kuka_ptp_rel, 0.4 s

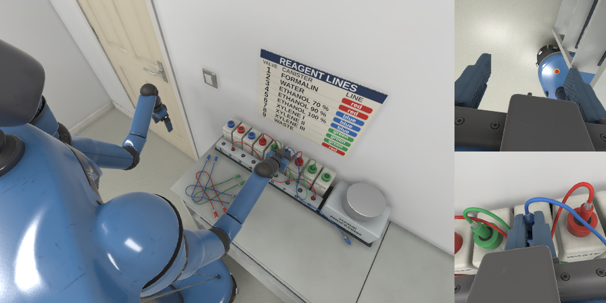R joints -4 12 84 -5 -35 6, 710 -187 177, 88 0 -48, 0 -100 0, 12. L joints 27 20 91 0 -111 -27, 501 427 161, 0 0 -100, 0 -100 0, 94. Torso joints 786. Base. Camera 109 -391 1065, 41 39 -82, 62 -78 -6

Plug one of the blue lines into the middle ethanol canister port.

R: GRIP(0.0)
